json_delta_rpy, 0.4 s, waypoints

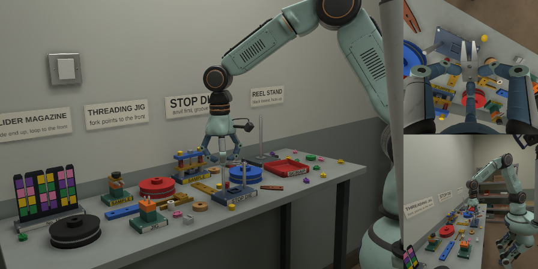R 411 192 122, -1 -1 -100, 25 97 -2, 31, tips 0 -26 132, 20 11 131, -18 10 131. Base. Camera -243 922 414, 70 -69 -20, -71 -70 -4

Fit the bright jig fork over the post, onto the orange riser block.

{"arm": {"position": {"x": 20.6, "y": 85.4, "z": -3.4}, "rotation": {"roll": 0.3, "pitch": -0.3, "yaw": -9.5}, "grip": 0.11, "thumb": {"thumb_x": 0.0, "thumb_y": 4.2, "thumb_z": -2.3}, "index": {"index_x": -5.1, "index_y": -5.9, "index_z": -4.0}, "middle": {"middle_x": 1.0, "middle_y": 0.0, "middle_z": 0.0}}, "base": {"forward": 0.0, "left": 0.1, "turn_left": 0.0}}
